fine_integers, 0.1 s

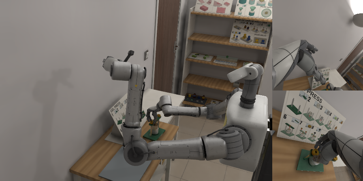R 644 -403 155, -1 -2 -100, 90 -44 0, 25, tips 15 29 134, 26 71 135, 7 70 135, -11 47 60. L 649 109 768, -4 -89 -45, -98 13 -16, 104, tips 9 10 133, 25 -112 135, 7 -113 135, -11 -113 131. Base. Camera 102 1242 1252, 34 -83 -44, -92 -39 3
64424,-40333,15526,26571,16562,-271,2528,1504,2926,13429,2621,7147,13507,655,7000,13539,-1068,4656,6034,64947,10862,76819,13772,-17281,10214,10370,877,989,13310,2491,-11247,13484,650,-11255,13531,-1137,-11326,13128,0,0,0

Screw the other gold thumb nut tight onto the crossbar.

64490,-40316,15499,21618,22730,-84,3199,1410,2558,13426,2621,7347,13507,655,7400,13439,-1067,4663,6035,65125,10852,76742,13770,-17258,10211,10370,877,987,13311,2492,-11248,13484,650,-11252,13532,-1137,-11325,13128,-2,-3,-4
